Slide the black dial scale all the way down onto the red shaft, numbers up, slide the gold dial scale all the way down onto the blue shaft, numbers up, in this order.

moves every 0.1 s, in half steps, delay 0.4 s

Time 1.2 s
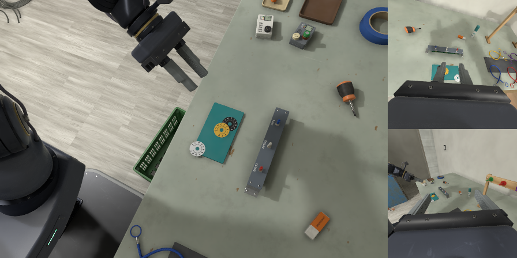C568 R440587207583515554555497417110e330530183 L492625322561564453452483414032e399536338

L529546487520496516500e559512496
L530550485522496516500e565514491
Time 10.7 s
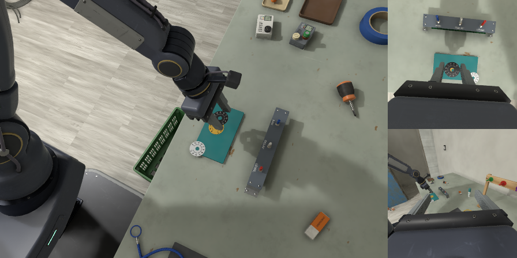C568 R440587207583515554555497417110e330530183 L504654313535592484459500409039e431547339

hold
hold
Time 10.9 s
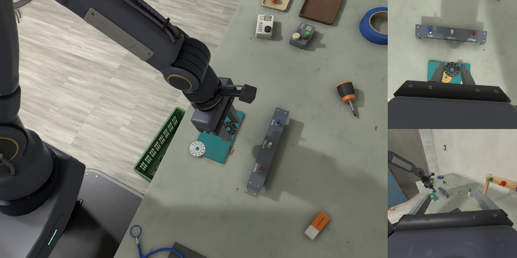C568 R440587207583515554555497417110e330530183 L507654309534593485459500409039e432547338

hold
hold
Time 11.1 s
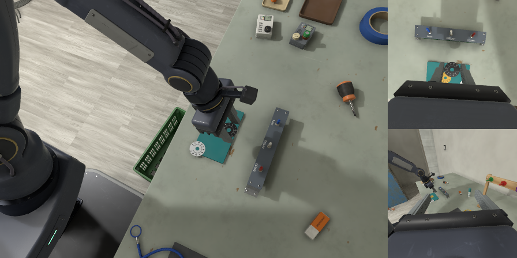C568 R440587207583515554555497417110e330530183 L507654309534593484459500409039e432547338

L507496491498502500500
L509496487
hold
L498498500500500500500
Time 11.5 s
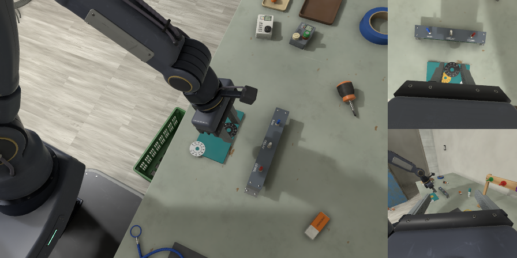C568 R440587207583515554555497417110e330530183 L507654309534593484459500409039e432547338

hold
hold
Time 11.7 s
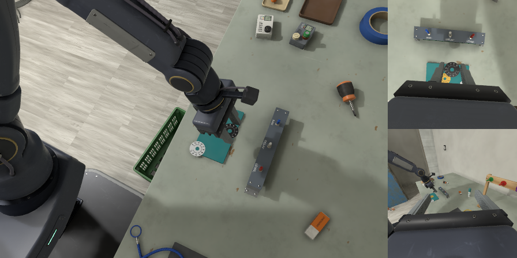C568 R440587207583515554555497417110e330530183 L508654307534593483458499409039e433547338

hold
hold
